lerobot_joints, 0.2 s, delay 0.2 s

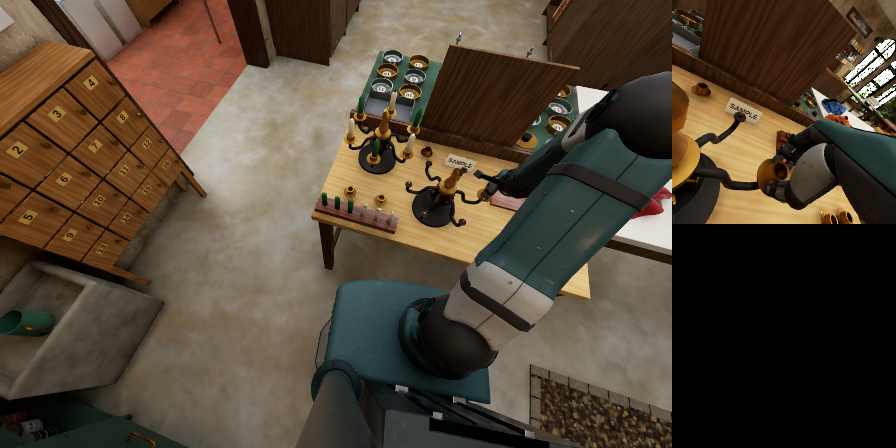R joints 27 39 118 -13 7, 542 -225 160, 3 7 -100, 84 -54 -1, 20, tips 15 28 124, 25 62 125, 6 62 125. Torso joints 736. Base. Camera 1 184 886, 43 7 -90, 17 -98 0
{"j1.pos": 27.1, "j2.pos": 39.0, "j3.pos": 117.7, "j4.pos": -13.4, "j5.pos": 7.3, "grip.pos": 20, "thumb_x.pos": 14.8, "thumb_y.pos": 27.6, "thumb_z.pos": 123.9, "index_x.pos": 24.9, "index_y.pos": 62.4, "index_z.pos": 125.4, "middle_x.pos": 5.8, "middle_y.pos": 62.1, "middle_z.pos": 124.5, "t1.pos": 735.5, "forward.pos": 0.0, "left.pos": 0.0, "turn_left.pos": 0.0}

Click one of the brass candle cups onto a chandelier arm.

{"j1.pos": 27.5, "j2.pos": 39.1, "j3.pos": 117.3, "j4.pos": -13.1, "j5.pos": 7.0, "grip.pos": 5, "thumb_x.pos": 17.3, "thumb_y.pos": 57.5, "thumb_z.pos": 112.6, "index_x.pos": 21.2, "index_y.pos": 47.1, "index_z.pos": 119.3, "middle_x.pos": 5.8, "middle_y.pos": 50.7, "middle_z.pos": 118.9, "t1.pos": 735.6, "forward.pos": 0.0, "left.pos": 0.0, "turn_left.pos": 0.0}
